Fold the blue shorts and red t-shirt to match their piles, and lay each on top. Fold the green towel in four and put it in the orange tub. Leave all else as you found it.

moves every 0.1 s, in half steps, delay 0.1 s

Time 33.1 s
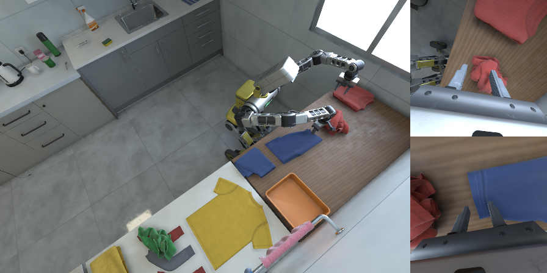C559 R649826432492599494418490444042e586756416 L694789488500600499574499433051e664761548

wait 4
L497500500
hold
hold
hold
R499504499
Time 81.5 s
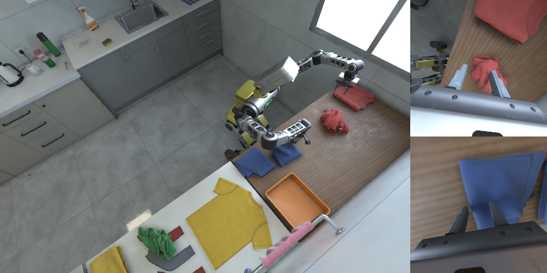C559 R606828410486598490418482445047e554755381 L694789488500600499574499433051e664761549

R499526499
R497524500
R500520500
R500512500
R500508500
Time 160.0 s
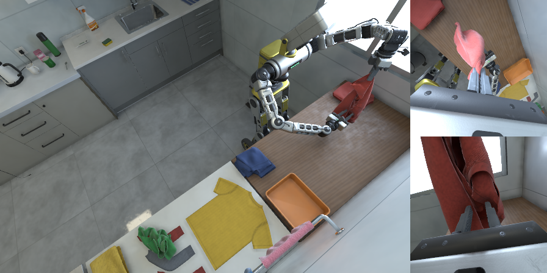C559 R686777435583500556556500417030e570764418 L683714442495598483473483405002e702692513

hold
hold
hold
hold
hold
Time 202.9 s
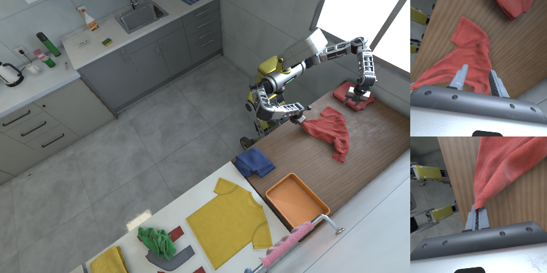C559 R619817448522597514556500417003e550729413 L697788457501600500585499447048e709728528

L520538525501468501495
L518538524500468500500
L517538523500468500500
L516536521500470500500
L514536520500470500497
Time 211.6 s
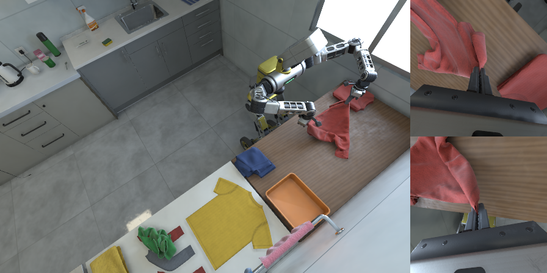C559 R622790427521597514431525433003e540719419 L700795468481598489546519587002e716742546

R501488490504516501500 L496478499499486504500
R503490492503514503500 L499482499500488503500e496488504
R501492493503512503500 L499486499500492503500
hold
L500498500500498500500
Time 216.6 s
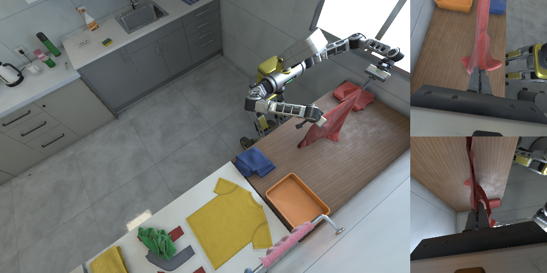C559 R623751408548582532442502582003e533718422 L698752458447577464450506587002e713732544

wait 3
R500494497 L501494499500498503500
R501486496 L503486497
R501482496 L506482497
R500480494 L506478497500498503500
R501478493 L504476496
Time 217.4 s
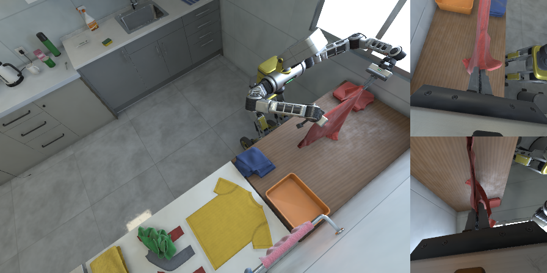C559 R623749407548582532442502582003e534718422 L699749457446576464449505586002e713731543

R503476492 L506474494500498503500
R503476492 L508474494500498503500
R503474492 L507472496500498503500
R503472492 L506470494500496503500
R501472490 L507470496500496503500
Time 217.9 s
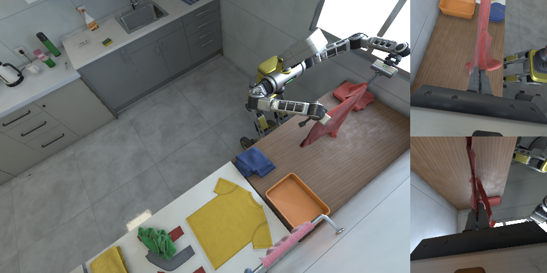C559 R624742404548582532442502582003e537716422 L700741456444574463448504585002e712729540

R503472492500500503500 L508470494500498506500e492484486
R503472492 L508470494500498506500
R503472492 L508472494
R501474490 L507472496500498503500
R501476493 L506474494500496503500
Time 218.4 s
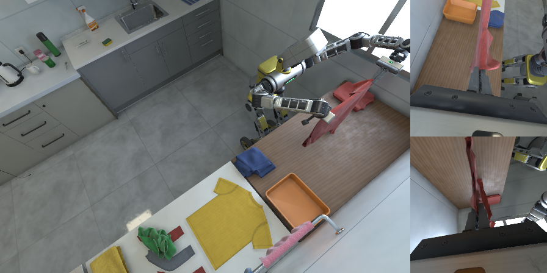C559 R625734402547582532442502582003e542714423 L703733454442572462446502584002e710726536

R501478493 L507476496
R501480493 L506478497500498503500
R501482493 L504482496e497502483
R501486496 L504486496
R501490496 L504488499501498501500
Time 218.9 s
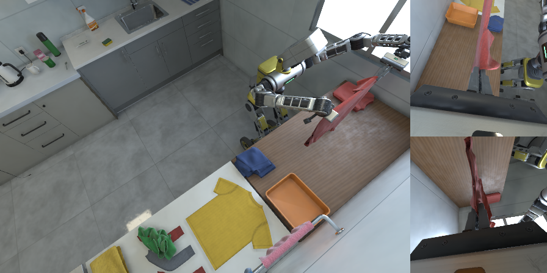C559 R625729400547582532442502582003e547712423 L704728453441571460444501583002e708724532

R500494497
hold
hold
hold
hold
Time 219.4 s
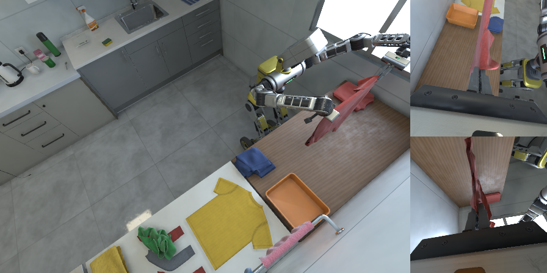C559 R625728400547582532442502582003e548712424 L704726453441570460444500583002e708724530

hold
hold
hold
hold
hold
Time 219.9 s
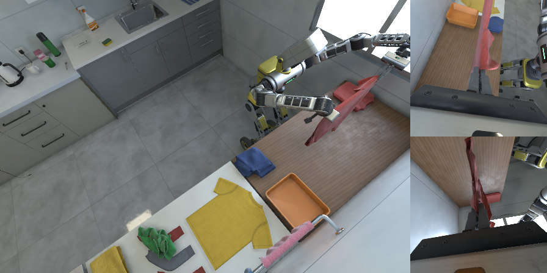C559 R625728400547582532442502582003e548712424 L704726453441571460444500583002e708724530

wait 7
L500500500
Re494490500 Le504496504
Re490484499 Le507492510
R499500499e487482496 L501502501e510488513
Re486482494 Le508486514
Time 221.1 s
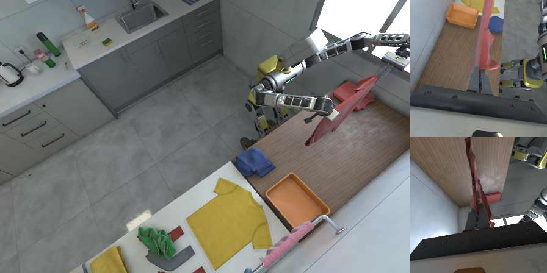C559 R626728400547582532442502582003e547710424 L704726453441571460444500583002e708723531

Re483478494 Le510482516
Re483474494 Le510480516
Re484472493 Le510480516
Re484472493 Le510480516
Re484472493 Le508478514
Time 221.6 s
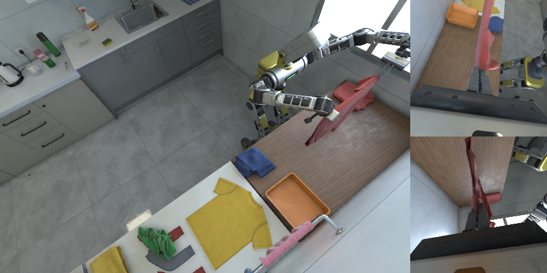C559 R625728400547582532442502582003e543704422 L704727453441571460444500583002e711718535

Re487472493 Le508478514
Re487472493 Le507476513
Re489472494 Le507476513
Re489472494 Le507476510
Re492476494 L500498500e506480508
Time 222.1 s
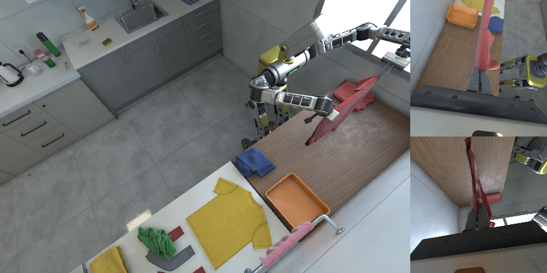C559 R625728400547582532442502582003e539697420 L704727453441571460444500583002e713712539

Re493482496 Le504484507
R499498499e496486499 Le503488506
Re499490499
L501498501
hold
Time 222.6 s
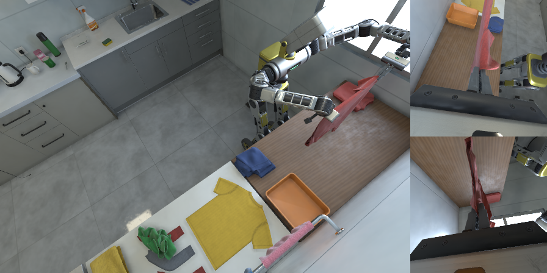C559 R625728400547582532442502582003e538692419 L704727453441570460444500583002e714708541

hold
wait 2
B506500500
B519500500
B531500500
B535500500
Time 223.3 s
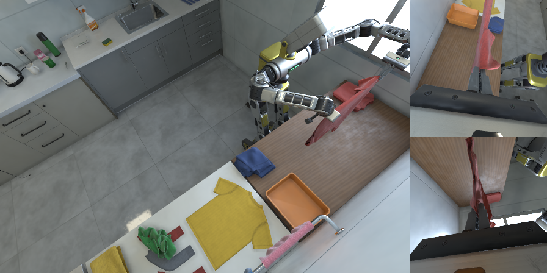C559 R626727399547582532442502582003e540692416 L705726452441570460444500583002e716708538

B526500500
B511500500
hold
hold
R500500500
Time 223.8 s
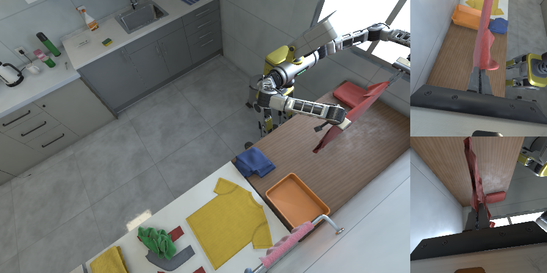C559 R633728388547582532442502582003e546692407 L712726441441570460444500583002e722708529

hold
hold
hold
R500500500 L500500500
hold
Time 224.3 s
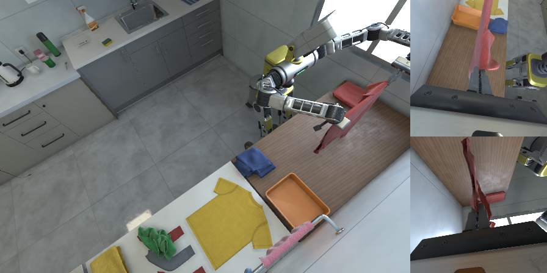C559 R633728389547582532442502582003e545692408 L712726442441571460444500583002e722708529

R503500497499500499500 L503500497499500499500
R507498490496500499500 L510498490497500497500
R516498482494500497500 L517498483494500497500
R520498477492500494500 L520498477492500494500
R521498473490500493500 L523498475490498493500
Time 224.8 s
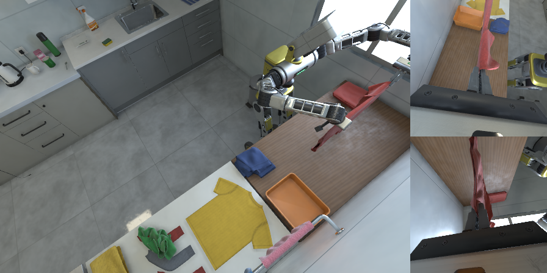C559 R635728387548582530442504581003e547692407 L713726440442570459444503583002e722708527

R523496472490500493500 L524496473490500493500
R525496469490500493500 L528496469490500493500
R528496466487500493500 L531498466489498492500
R531496466486500492500 L531496466487498490500
R530496465486502492500 L530494467487500490500
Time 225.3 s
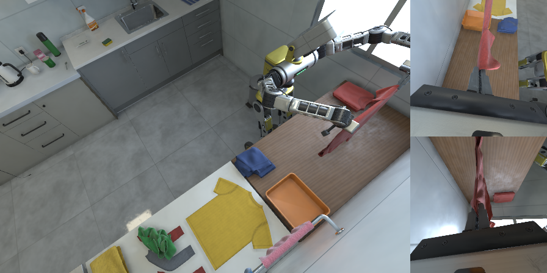C559 R641727380553581524442515580003e553693406 L720726433446570453445512582002e721708521

R530496465489502492500 L531496466489500492500
R530496465489500492500 L531496466489500492500
R528496466486500492500 L531496466487500490500
R527496467486500492500 L530496467487498490500
R527496467489500492500 L528496469487498493500
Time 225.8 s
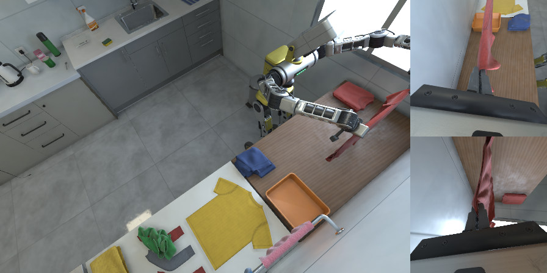C559 R650726369560579513444530578003e559695404 L729725422452568445447528580002e720709512

R525496469490500493500 L527498470490500493500
R524496473490500493500 L524498473490500493500
R518496476492502494500 L521496476490500493500
R517496480493502496500 L518496482492500494500
R514496483493500496500 L516496484494500494500
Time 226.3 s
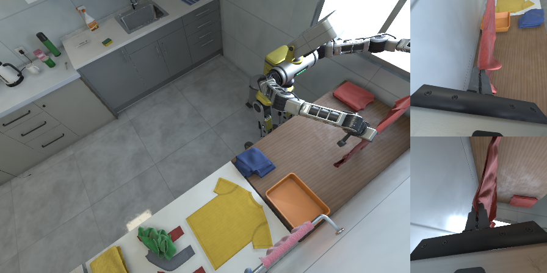C559 R657725362565576506447540574003e566697403 L735724415456565438449539577002e717710503

R508500489494500497500 L511498489
R503500494 L504498496499498499500
L500500500
hold
hold
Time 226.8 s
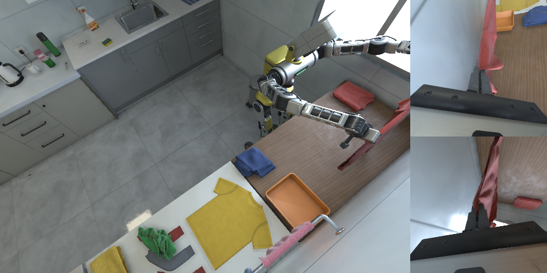C559 R659725359567574503448544573003e568698403 L737723412458564436449542575002e716710500

hold
hold
hold
R493508507 L497508506
R489516514 L492516514
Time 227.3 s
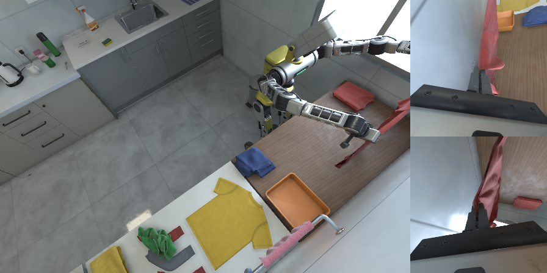C559 R659725359567574503448544573003e568698403 L737723412458564436449542575002e716710500

R484520518 L487522521
R482524521 L486524523
R480528523e460494503 L483528523
R480528523 L480528525499502501500
R479528527 L479530530
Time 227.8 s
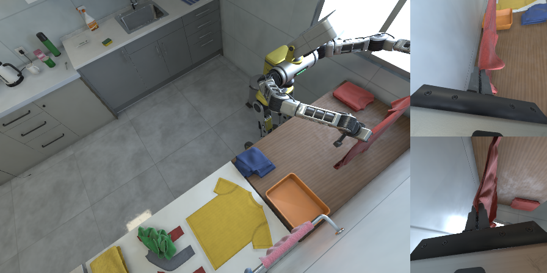C559 R655730364567574503448544573003e559697403 L734729416458564436449542575002e721713512

R477530528 L477530531
R475534528 L476532533
R475534531 L476534533
R473534533 L475536534e506512551
R472534534 L473536535e503508551
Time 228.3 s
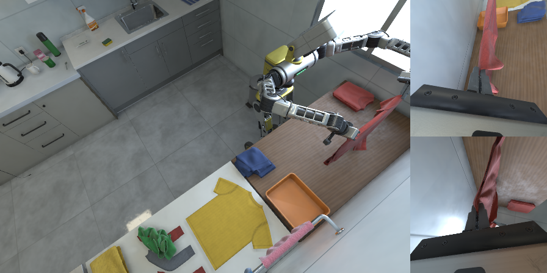C559 R649739372567574503448544573003e548697404 L728738425458564436449542575002e725718526

R470536535e458520500 L473536538
R470538535e458526500 L473538538
R470538535501500501500e460528500 L470538538503500500500
R470538538503500503500e462524501 L472538540
R469540540504500501500e463524503 L470538541504500501500
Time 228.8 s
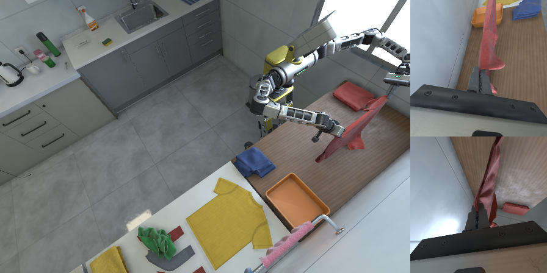C559 R641749382567574503448544573003e537702404 L720748435458564436449542575002e725722539

R468540541506500503500e466528503 L469542542504500504500
R466542540504500504500 L468542541504500504500
R468540541504500504500e466528506 L469542542506500503500
R468540541504500504500e466532506 L469540542504500501500
R468542541504500504500 L469540542504500501500
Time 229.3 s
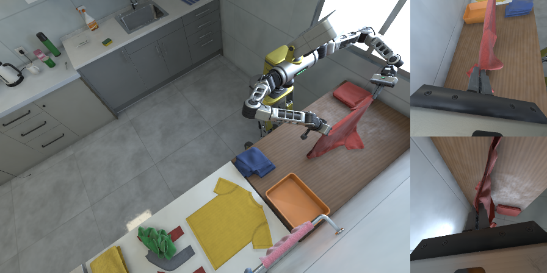C559 R633759391565576506447540575003e527709406 L712758445456565438448538577002e723726551

R468542541504498504500e470534507 L469542542506500503500
R468542541506498503500 L469542542504500504500
R466542540506500503500 L469542540504500504500
R468542538 L469542540506500503500
R470542538503500503500e473534513 L470542541506500503500
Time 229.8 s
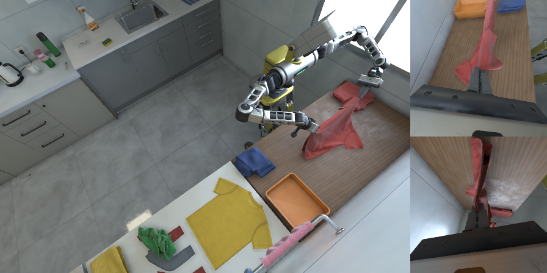C559 R624772404563577510445535576003e519718408 L703771457454566441447533578002e720730561

R469544540504500504500 L470544541
R469542537504500504500 L470542538504500501500
R470542535506500503500 L472542537506500503500
R470542535506500503500 L473542535506500503500
R472542534504500504500 L473542535504500504500
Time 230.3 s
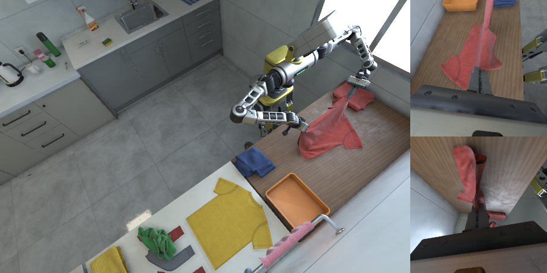C559 R616783414561578513445530578003e512725412 L694782468453568444446529579002e715733570

R473540533504500504500e482526513 L473540535504500504500
R475540531504500504500e482526513 L476540533504500501500
R473540530504500504500 L477538531504500501500
R476538527503500503500 L477538531506500503500
R477536528503500503500 L480536528
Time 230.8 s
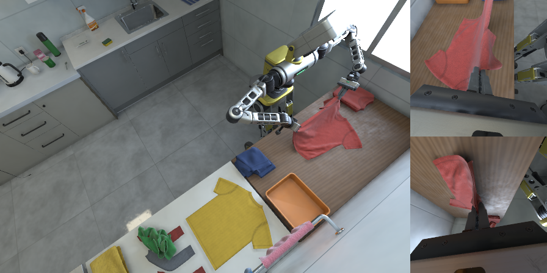C559 R608795423558580516444525579003e507731416 L687793477451568446446524580002e712734575

R479534527503500503500 L480536525504500501500
R479534524503500503500 L480534525504500501500
R480532523503500503500 L482532524503500503500
R482530521503500503500 L484530521503500503500
R484528518503500503500 L487528521504500501500
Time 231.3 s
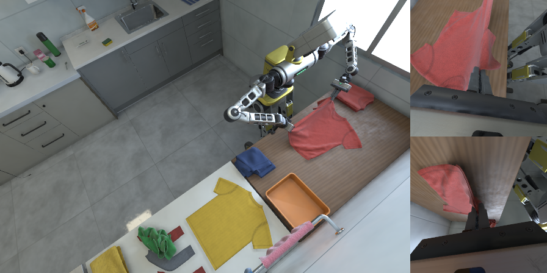C559 R603804430557580518443522579003e504734419 L682803483449569448445521581002e710734577

R486526517 L487526518
R486522514501500501500 L487522516501500501500
R492512508 L493512510501500501500
L499504504
hold
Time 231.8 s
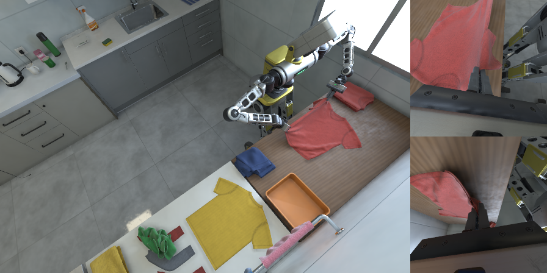C559 R600810434556581520443520580003e504735419 L678809488448569449445518581002e710734577

hold
hold
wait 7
R499508501506500503500 L503508500506500503500
R494518503508500506500e508506494 L506518497511500506500
R494524503508500506500e508508492 L507524493513500507500
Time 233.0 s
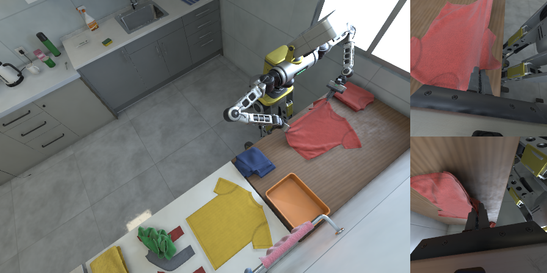C559 R599811434555581521443518580003e504735419 L678810488448570451445517582002e711734577

R496526504510500507500e513510487 L507526493513500507500
R499526501511500508500 L508526492514500508500
R497526500513500510500 L511524489516500510500
R499526496514500511500 L516522482516500510500
R500526494518500513500 L518520479516500510500
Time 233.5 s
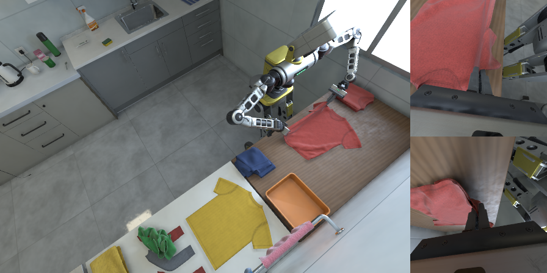C559 R599818435550582529442506581003e508737415 L681816485442571460444501583002e717736566

R507526487521500516500 L521520476516500510500
R511526480523500517500 L521520473516500510500
R514524475523500517500 L523520472514500508500
R516520473521500516500 L523518472513500507500
R516518473520500514500 L520518475513500507500
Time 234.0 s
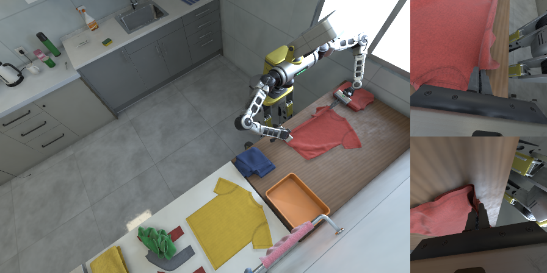C559 R601825430537580547443480580003e520740406 L686822478435570471445483582002e723739552

R514518475520502514500 L518520476511500506500
R514518477518500513500 L518518476508500506500
R514516477516500510500 L518518476508500506500
R513512479513500510500 L517516480507500504500
R511510480513500510500 L516514482506500503500
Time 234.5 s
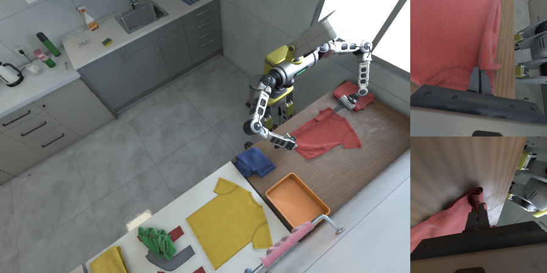C559 R605829424529575560446461575003e532745401 L691827471430568477447473580002e725743539

R510510482511500508500 L513514484506500503500e497520480
R508508486508500506500 L510510487504500501500
R506504492504500504500 L506506494
L503502497
hold
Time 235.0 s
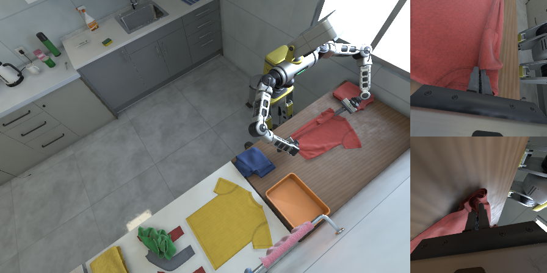C559 R608831420525571566449451571003e539748399 L693830468429567479447469579002e725747534

hold
R503500492501500501500 L503500500
R510498482506500503500 L504502501
R514498477508500506500 L504502499
R516498476510500507500 L504502499
R513498479507500507500 L503502500501498499500
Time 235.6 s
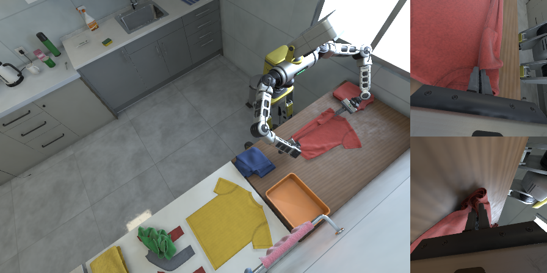C559 R610831417523569569450447569003e543750398 L694830467429567479447469579002e724747533

R510498484504500504500
hold
R500500497500500500506 L503500500500502500510
L503500500500502500507
hold
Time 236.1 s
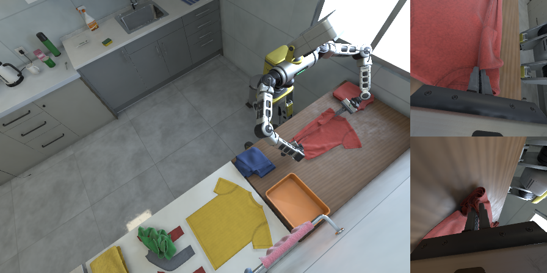C559 R612831414521566572452443567008e547751398 L694831467429568479447469579012e724747533

L497500500500500500497
hold
L500500500500500500506
hold
L500500500500500500497
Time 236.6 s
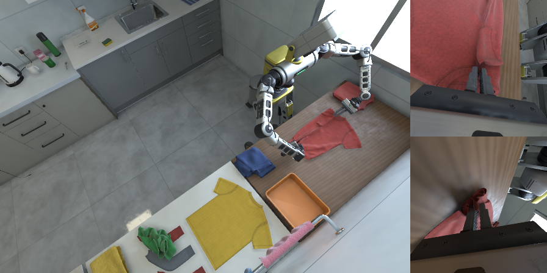C559 R612831414521567572452443567008e547751398 L694831467429568479447469579009e724747533

hold
L500500500500500500506
hold
hold
R500500500500500500508 L500500500500500500508
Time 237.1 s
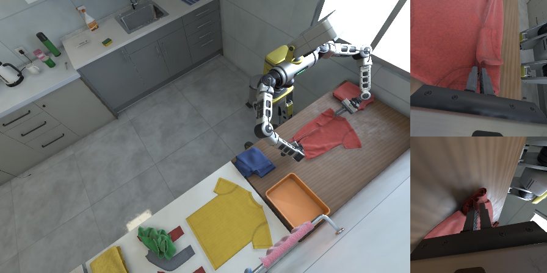C559 R612831414521567572452443567008e547751398 L694831467429568479447469579008e724747533

hold
hold
hold
R500500497 L500498500
R499494490 L507490501
R497486480 L518482504
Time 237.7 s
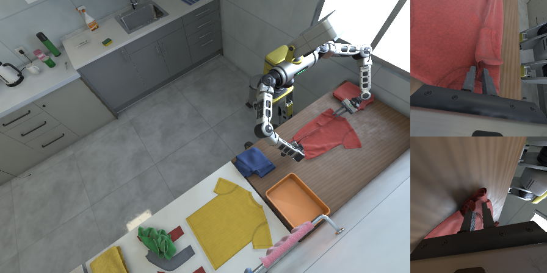C559 R612831414521566572452443567016e547751398 L694830467429568479447469579016e724747533

R496476465 L530472504
R494468458 L537464506
R494464463 L533462504
R496464473 L524464504
R500466486497498500500 L508468503500500497500
